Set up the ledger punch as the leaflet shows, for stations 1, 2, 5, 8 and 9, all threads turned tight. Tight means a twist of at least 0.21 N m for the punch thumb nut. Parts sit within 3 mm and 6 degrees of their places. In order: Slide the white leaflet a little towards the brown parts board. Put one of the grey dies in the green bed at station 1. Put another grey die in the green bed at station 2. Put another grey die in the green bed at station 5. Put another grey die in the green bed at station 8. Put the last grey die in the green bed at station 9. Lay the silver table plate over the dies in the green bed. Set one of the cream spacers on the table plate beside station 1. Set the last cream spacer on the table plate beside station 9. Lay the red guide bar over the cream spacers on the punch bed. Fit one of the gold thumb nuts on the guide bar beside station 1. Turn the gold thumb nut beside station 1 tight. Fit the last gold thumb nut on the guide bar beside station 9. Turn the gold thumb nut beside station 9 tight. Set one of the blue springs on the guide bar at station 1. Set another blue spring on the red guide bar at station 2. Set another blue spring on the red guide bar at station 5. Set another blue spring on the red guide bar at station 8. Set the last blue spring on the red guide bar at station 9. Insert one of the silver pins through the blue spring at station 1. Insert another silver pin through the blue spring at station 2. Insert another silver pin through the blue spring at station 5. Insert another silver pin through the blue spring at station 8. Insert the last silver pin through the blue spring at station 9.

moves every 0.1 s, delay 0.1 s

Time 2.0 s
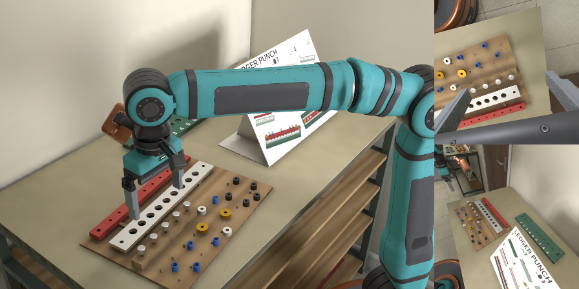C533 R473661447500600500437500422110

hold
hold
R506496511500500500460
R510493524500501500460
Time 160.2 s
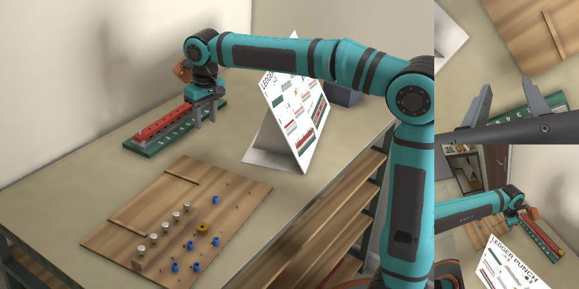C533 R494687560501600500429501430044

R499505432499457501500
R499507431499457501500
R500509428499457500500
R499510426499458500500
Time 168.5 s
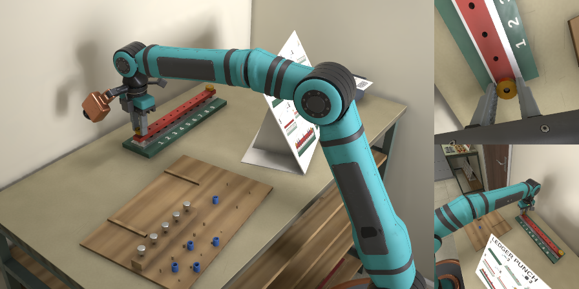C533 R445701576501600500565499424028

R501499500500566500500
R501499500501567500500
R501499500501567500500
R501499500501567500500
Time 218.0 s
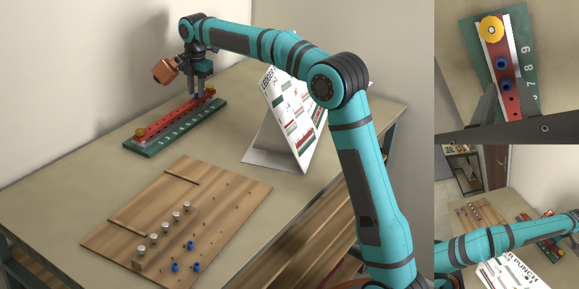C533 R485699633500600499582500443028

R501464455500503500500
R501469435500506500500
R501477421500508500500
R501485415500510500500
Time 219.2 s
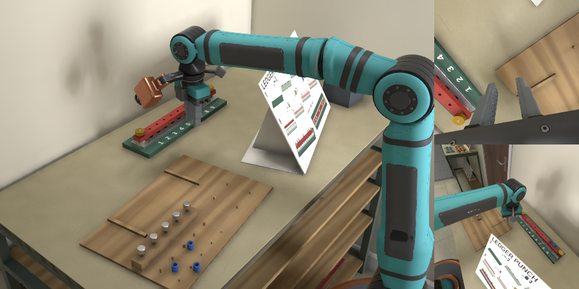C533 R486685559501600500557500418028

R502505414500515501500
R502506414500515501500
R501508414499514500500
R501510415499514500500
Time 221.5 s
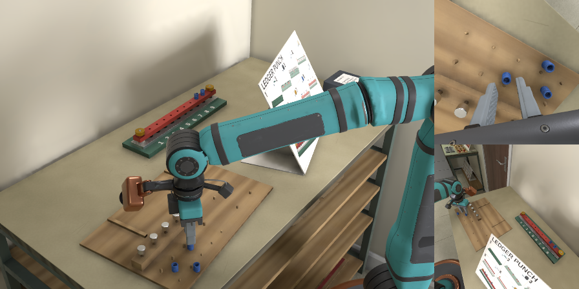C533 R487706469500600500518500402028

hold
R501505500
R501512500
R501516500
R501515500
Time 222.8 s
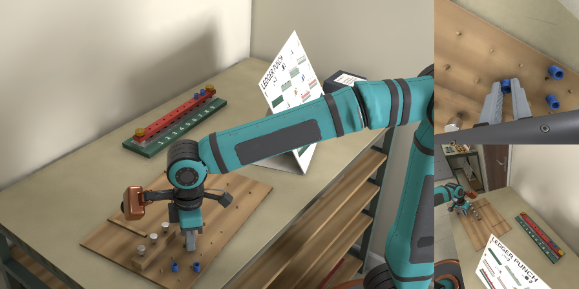C533 R487713469500600499518499402014

R501491500
R501483503
R500471515
R498462531500498500500
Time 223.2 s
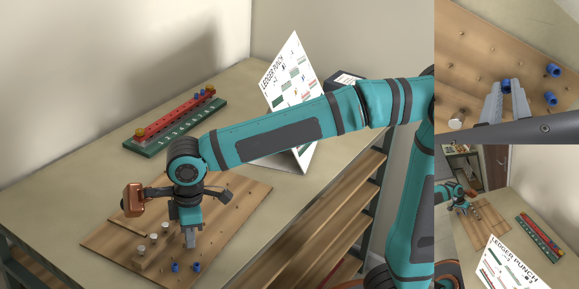C533 R487710469500600499518499402014

R495460551500495500500
R493464566501492500500
R492472576501489500500
R492478580501488500500
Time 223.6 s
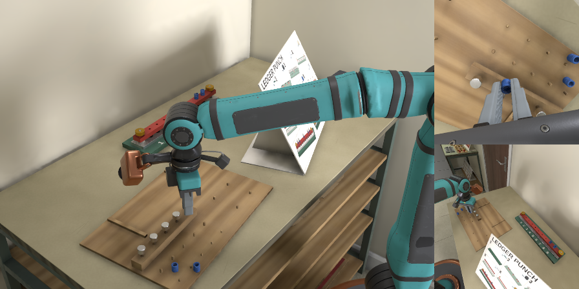C533 R485697487500600499524499403014

R492482581501486500500
R492484582501486500500
R492486582501484500500
R492489583501484500500
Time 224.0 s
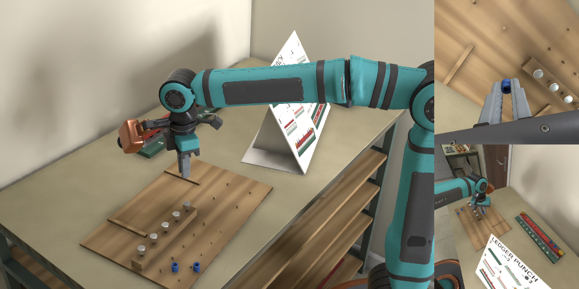C533 R482691514500600499539499408014

R492491583501484500500
R492493584501484500500
R492494584501484500500
R491496584501483500500
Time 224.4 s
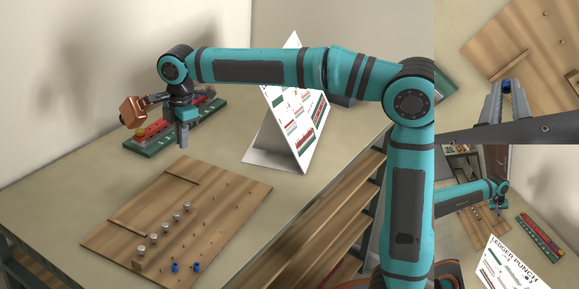C533 R479688543500600499556499417014

R491498583501484500500
R491500583501485500500
R492502583501486500500
R492504583501487500500
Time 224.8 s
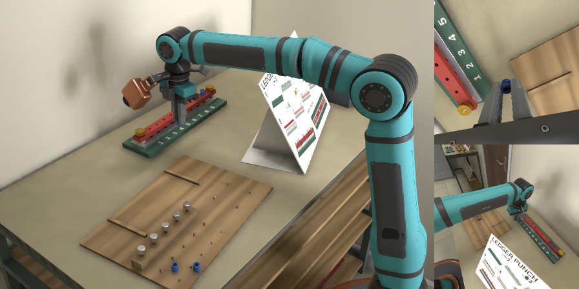C533 R475687572500600499571499429014

R492508582501488500500
R492513579501489500500
R493518569501492500500
R494522557501495500500
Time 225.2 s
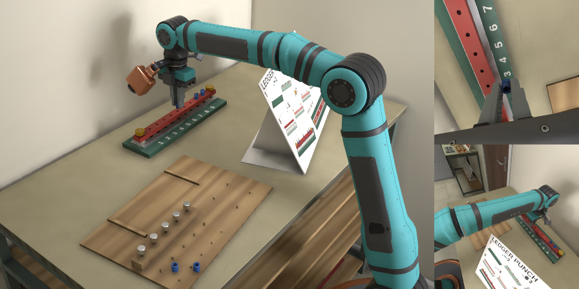C533 R472690600500600499580499440014

R496522537
R498519521
R499512507
hold
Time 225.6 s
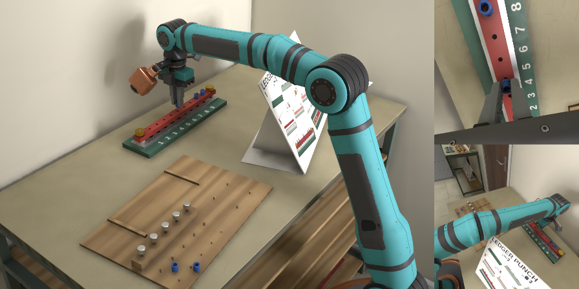C533 R471698613500600499582499443014

hold
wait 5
R500499498
hold
hold
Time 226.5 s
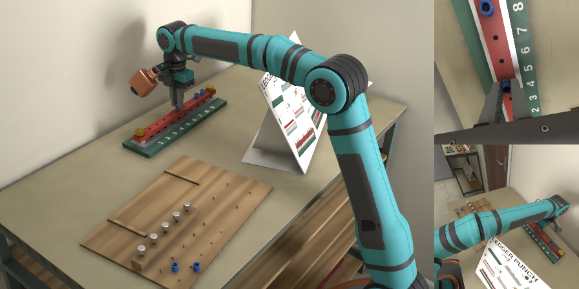C533 R470699613500600500582500443014

hold
R501498500
hold
R501501499
R501503499
R500504498
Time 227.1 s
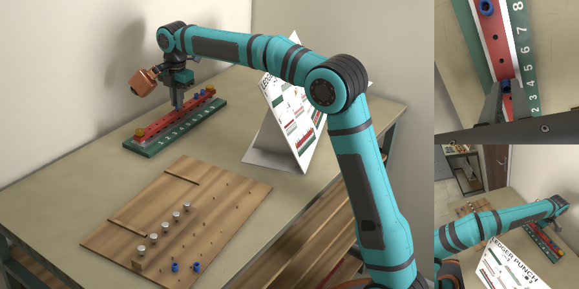C533 R470699613500600500582500443014

R500503499
R500503499
hold
hold
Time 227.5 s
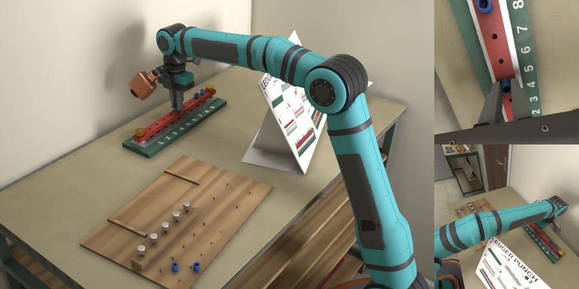C533 R470701612500600500582500443014

hold
R501499499500500500514
hold
hold
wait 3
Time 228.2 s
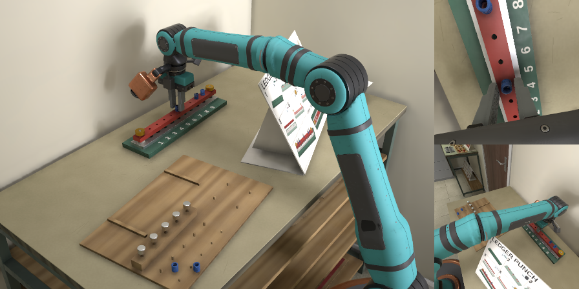C533 R470701612500600500582500443028

R501497500
R501489500
R501479497
R501468484
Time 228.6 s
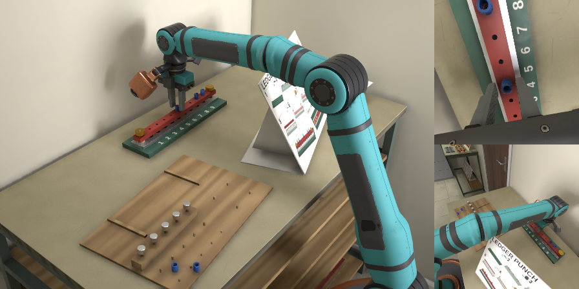C533 R470700613500600500582499443028

R502463467
R503467446
R504473429
R505482420
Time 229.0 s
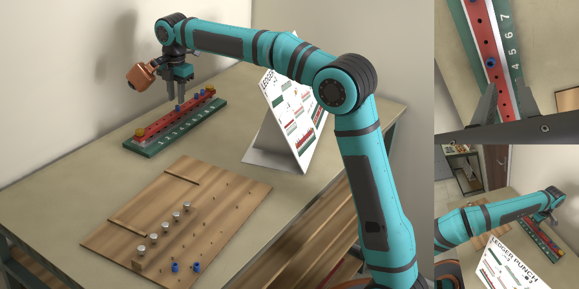C533 R471689601500600500582500443028

R505487416
R505492416
R505494416
R506497415
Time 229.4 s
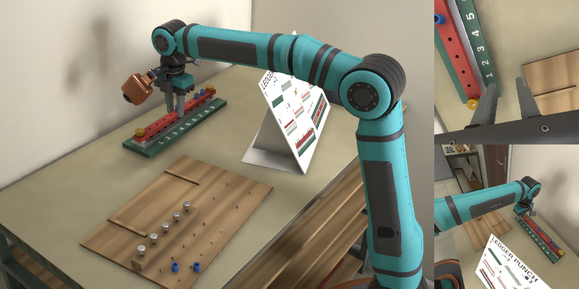C533 R472685572500600500582500443028

R506498415
R506500415
R505501416
R505503416
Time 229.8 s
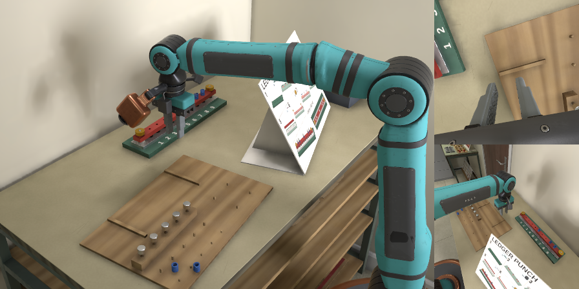C533 R474684543500600501582500443028

R505505416
R505506416
R506507416
R505509416
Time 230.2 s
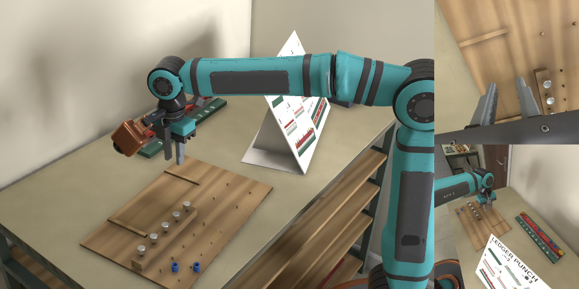C533 R476686514500600501582500443028

R505510416
R505513416
R505515417
R506518418
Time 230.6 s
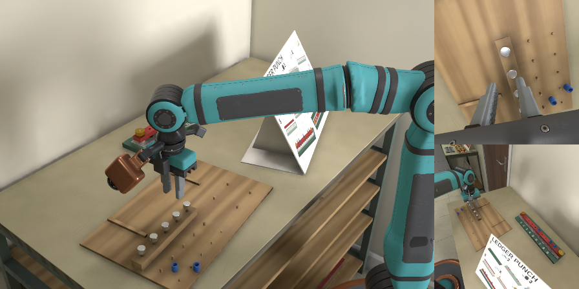C533 R478691485501600501582500443028

R505521422
R505525431
R504527444
R503525462
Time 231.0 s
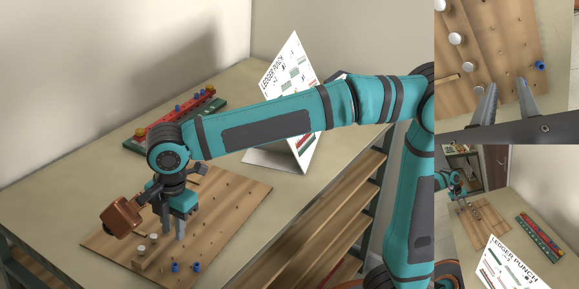C533 R479698459500600501582500443028

R502521478
R501513491
hold
hold
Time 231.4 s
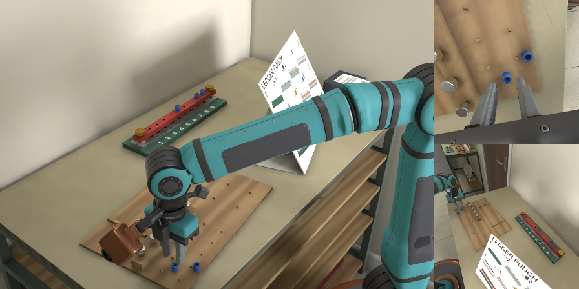C533 R480705452500600500582500443028

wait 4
R502499501
hold
hold
hold
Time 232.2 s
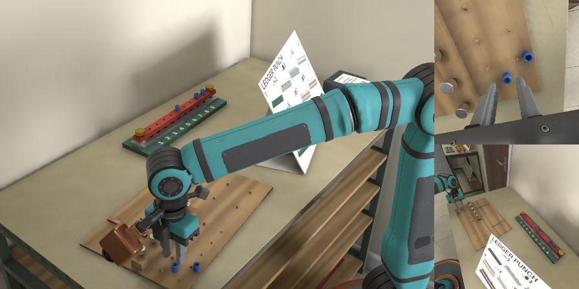C533 R480706452500600500582500443028

hold
R501505500
R501512500
R501516500
R501514500
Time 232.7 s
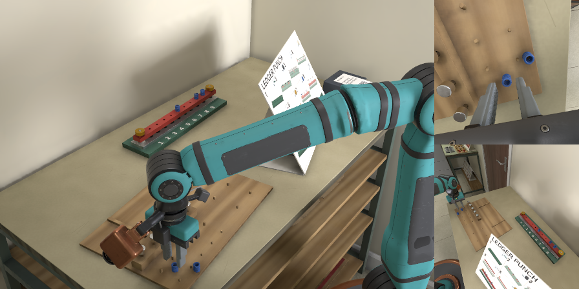C533 R480708452500600500582499443028

R501510500
R501506500
R501503500
R501501500500500501472
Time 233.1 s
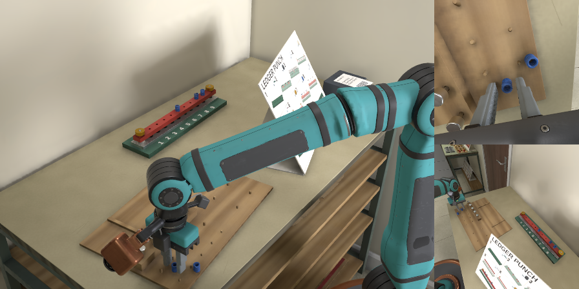C533 R480712452501600500582499443028

hold
hold
hold
R502497500
R502491500
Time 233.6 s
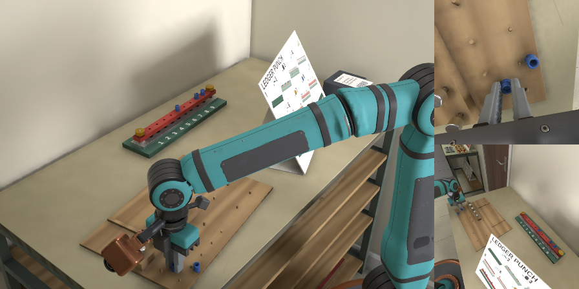C533 R480713452500600500582500443014

R501483502
R499471514
R496462529
R493460550
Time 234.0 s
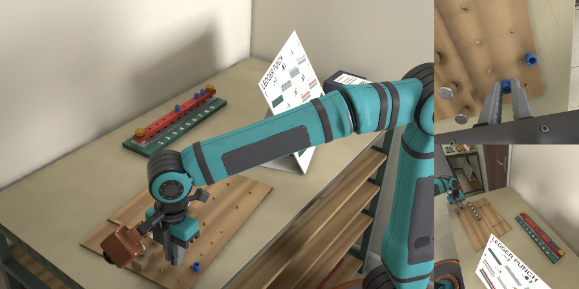C533 R479706454500600500582500443014

R490464564
R488472574
R488477578
R488482580
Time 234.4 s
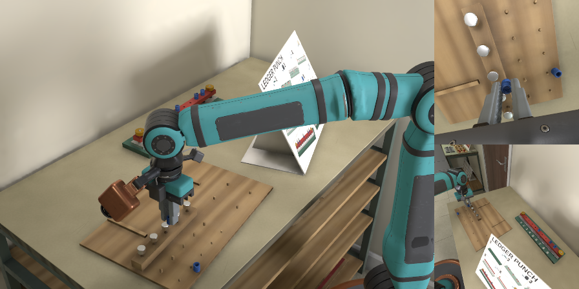C533 R475695475500600499582500443014

R488485580
R488487581
R488488581
R488491582
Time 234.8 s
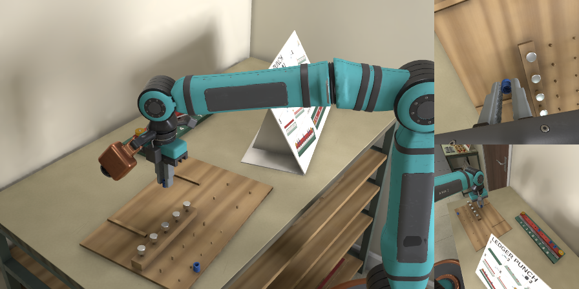C533 R471690503500600499582500443014

R488492581
R488494581
R488496582
R487498582
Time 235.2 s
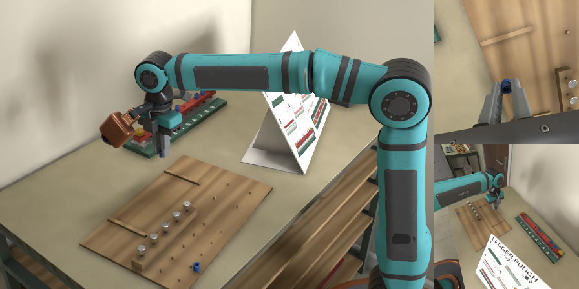C533 R466687531500600499582500443014

R487500582
R487502581
R488505581
R488509580
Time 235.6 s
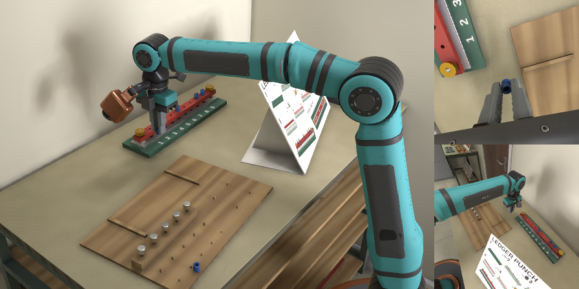C533 R461687559500600499582500443014

R488513578
R490518568
R492522555
R495522535
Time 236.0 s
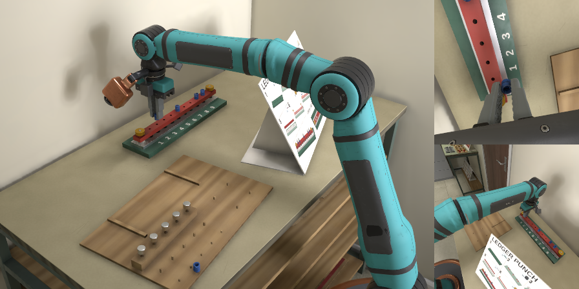C533 R457692584500600499582500443014

R497520520
R499512508
hold
hold
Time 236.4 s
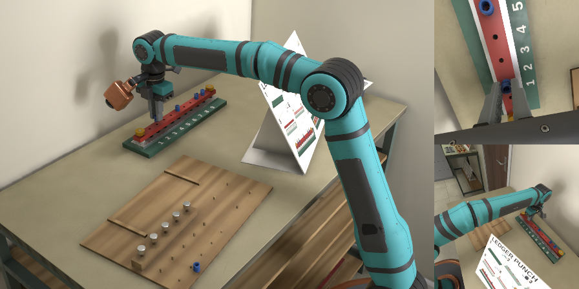C533 R456699592500600500582500443014

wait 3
R500499499
hold
hold
R501499499
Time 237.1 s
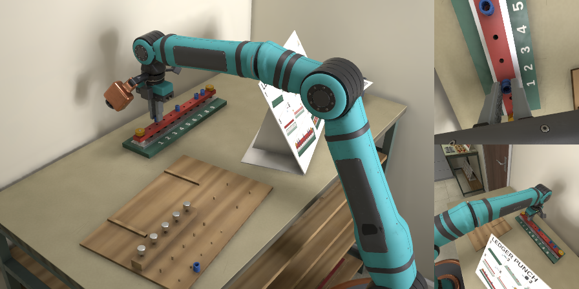C533 R456699592500600500582500443014

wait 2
R501501499
R501503499
R501505500
R501504500
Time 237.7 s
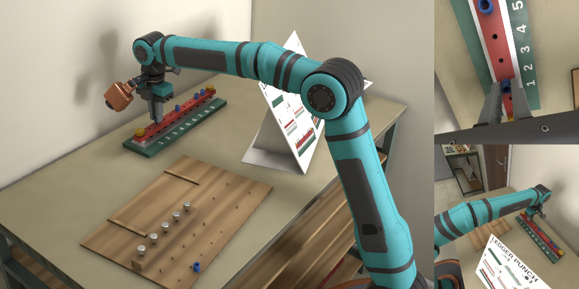C533 R456700592500600500582500443014

R501502500
R501501499
hold
hold
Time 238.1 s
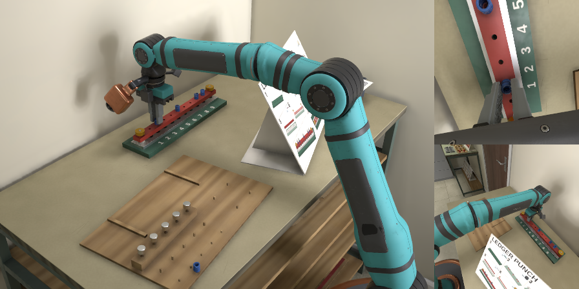C533 R456701592500600500582500443014

R501500500500500500514
hold
hold
hold
